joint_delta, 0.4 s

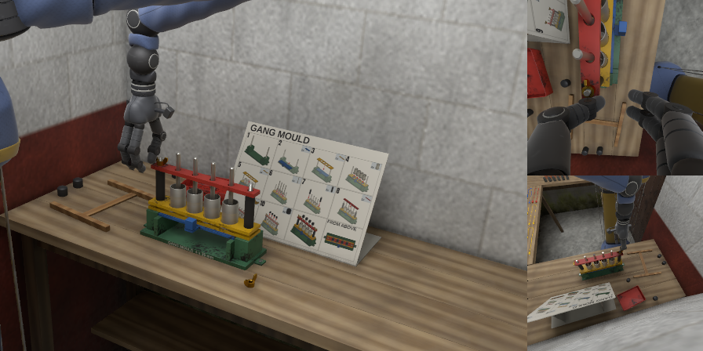R joints 99 29 -117 125 -67 -7 -4, 572 -94 217, 1 0 -100, -99 -11 -1, 36, tips 0 -28 176, 15 31 178, -15 31 178. Torso joints 882. Base. Camera -564 -1238 860, 76 52 -39, 58 -81 6

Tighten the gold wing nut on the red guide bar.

R498503504460502517458504t500495501i500501500m500500500 B500500500
